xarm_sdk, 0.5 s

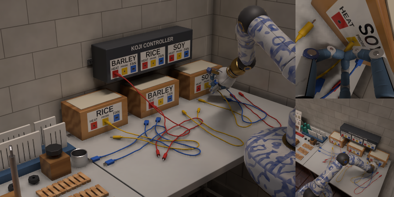R 692 -286 845, 73 -7 -68, 25 -90 36, 0, tips 0 -9 133, 5 3 130, -8 6 133. Base. Camera -500 1107 1548, 70 -60 -38, -65 -76 -1
arm.set_servo_cartesian([691.6, -286.3, 845.5, 151.8, -39.8, 34.8])
arm.set_gripper_position(3)
arm.move_thumb(0.0, -8.7, 132.7)
arm.move_index(5.0, 3.2, 130.4)
arm.move_middle(-8.0, 6.1, 133.0)
base.move(0.0, 0.0, 0.0)

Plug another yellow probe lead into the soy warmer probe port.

arm.set_servo_cartesian([708.6, -285.5, 845.6, 151.7, -40.0, 34.9])
arm.set_gripper_position(0)
arm.move_thumb(0.0, 1.7, 125.3)
arm.move_index(-5.7, -2.9, 121.5)
arm.move_middle(5.4, -2.9, 120.9)
base.move(0.1, 0.0, 0.0)
